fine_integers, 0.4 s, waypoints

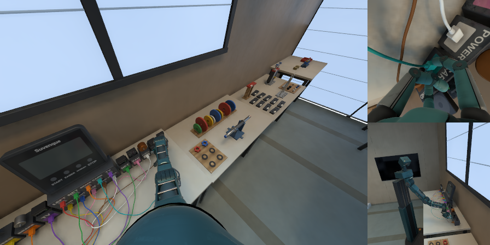R 631 113 35, 53 35 -77, 64 44 64, 25, tips 0 30 107, 15 9 150, -13 8 149. Base. Head -8 45. Camera 110 -13 848, 70 -10 -71, -14 -99 0
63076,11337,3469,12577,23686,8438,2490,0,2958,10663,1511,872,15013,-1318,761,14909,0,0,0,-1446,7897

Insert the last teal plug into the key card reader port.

63170,11469,3450,12704,23652,8518,4310,0,2940,10600,2640,1541,14820,-2584,1501,14708,-38,0,-1,-1446,7897
